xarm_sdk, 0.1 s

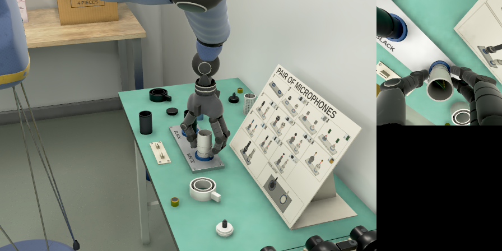R 624 -321 851, 0 0 -100, 59 -81 0, 47, tips 0 -35 177, 15 34 178, -15 34 178. Base. Camera 138 -1417 1576, 32 82 -48, 93 -37 0
arm.set_servo_cartesian([623.5, -320.6, 850.8, -179.8, 0.0, 36.0])
arm.set_gripper_position(260)
arm.move_thumb(0.0, -35.3, 176.9)
arm.move_index(15.2, 34.0, 178.5)
arm.move_middle(-15.2, 33.5, 178.0)
base.move(0.0, 0.0, 0.0)

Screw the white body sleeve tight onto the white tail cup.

arm.set_servo_cartesian([623.7, -320.6, 851.0, -179.8, 0.0, 35.9])
arm.set_gripper_position(252)
arm.move_thumb(0.0, -32.8, 176.8)
arm.move_index(15.2, 31.5, 178.5)
arm.move_middle(-15.2, 31.6, 178.0)
